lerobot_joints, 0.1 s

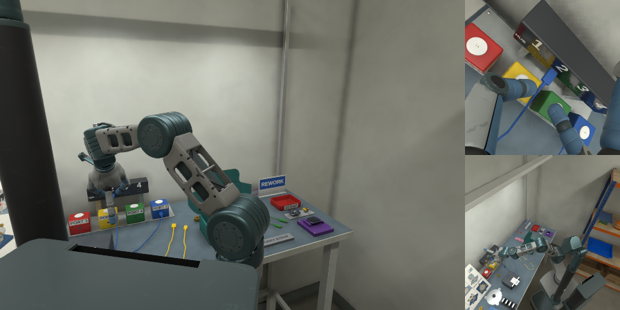R joints 13 -88 37 73 31 37 107, 504 480 144, 50 31 -81, 54 -84 1, 28, tips 0 -23 158, 124 0 138, 0 23 157, -124 0 138. Torso joints 570. Base. Camera -305 -121 543, 94 18 -27, 19 -98 0
{"j1.pos": 12.8, "j2.pos": -88.4, "j3.pos": 37.3, "j4.pos": 73.4, "j5.pos": 30.8, "j6.pos": 37.1, "j7.pos": 106.6, "grip.pos": 17, "thumb_x.pos": 0.0, "thumb_y.pos": -23.3, "thumb_z.pos": 157.6, "index_x.pos": 124.4, "index_y.pos": 0.0, "index_z.pos": 137.8, "middle_x.pos": 0.0, "middle_y.pos": 23.2, "middle_z.pos": 157.3, "ring_x.pos": -123.7, "ring_y.pos": 0.0, "ring_z.pos": 138.1, "t1.pos": 569.9, "forward.pos": 0.0, "left.pos": 0.0, "turn_left.pos": 0.0}

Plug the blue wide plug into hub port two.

{"j1.pos": 14.9, "j2.pos": -91.4, "j3.pos": 37.2, "j4.pos": 72.8, "j5.pos": 31.8, "j6.pos": 37.9, "j7.pos": 106.6, "grip.pos": 17, "thumb_x.pos": 0.0, "thumb_y.pos": -24.1, "thumb_z.pos": 157.6, "index_x.pos": 124.4, "index_y.pos": 0.0, "index_z.pos": 138.0, "middle_x.pos": 0.0, "middle_y.pos": 23.5, "middle_z.pos": 157.1, "ring_x.pos": -123.7, "ring_y.pos": 0.0, "ring_z.pos": 138.0, "t1.pos": 569.0, "forward.pos": 0.0, "left.pos": 0.0, "turn_left.pos": 0.0}
